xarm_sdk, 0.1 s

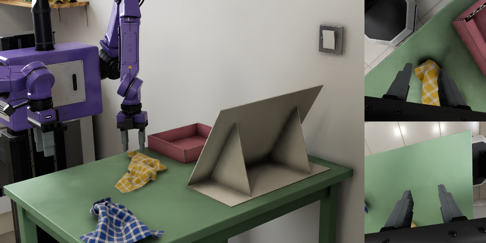R 412 -186 132, 0 1 -100, -100 1 0, 45. L 326 164 35, 0 0 -100, 74 67 1, 46. Base. Camera 1954 -828 685, -77 57 -28, 60 80 -3
right.set_servo_cartesian([412.2, -186.0, 132.4, 180.0, 0.5, -90.7])
right.set_gripper_position(407)
left.set_servo_cartesian([325.5, 164.3, 35.1, 179.7, 0.0, 132.2])
left.set_gripper_position(420)
base.move(0.0, 0.0, 0.0)

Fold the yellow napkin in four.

right.set_servo_cartesian([434.6, -157.6, 122.2, 180.2, 0.6, -90.7])
right.set_gripper_position(411)
left.set_servo_cartesian([325.7, 164.3, 50.3, 179.7, 0.0, 132.2])
